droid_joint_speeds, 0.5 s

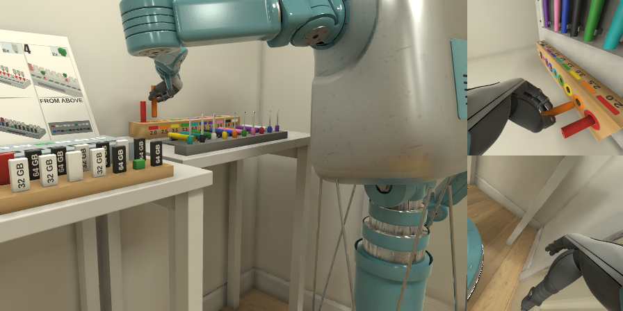R joints -31 9 0 77 -26 5 34, 151 -290 422, 1 0 -100, 100 1 1, 96, tips 15 -12 123, 21 106 124, 4 106 125. L joints 69 77 -64 118 44 -28 -28, 601 330 919, 79 29 -54, -35 94 -1, 11, tips 15 -34 124, 23 -59 125, 6 -60 125. Torso joints 201. Base. Camera -417 802 962, 78 -59 -19, -60 -80 2

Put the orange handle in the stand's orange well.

[0.00, 0.00, 0.00, 0.00, 0.00, 0.00, 0.00, 0.00, 0.000, 0.000, 0.000, 0.000, 0.000, 0.000, 0.000, 0.000, 0.000, -0.03, -0.04, -0.02, -0.03, -0.02, -0.02, -0.01, 1.00, 0.000, 0.000, 0.000, 0.000, 0.000, 0.000, 0.000, 0.000, 0.000, 0.000, 0.000, 0.000, 0.000]
